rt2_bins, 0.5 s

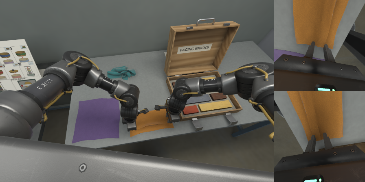R 422 -149 31, -2 -1 -100, 96 27 -2, 26. L 352 69 31, -2 0 -100, -96 -27 2, 30. Base. Head 7 57. Camera 119 8 777, 54 7 -84, 12 -99 0

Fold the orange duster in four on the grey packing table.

0 165 138 125 129 126 129 199 165 138 125 129 125 128 199 128 128 128 128 128
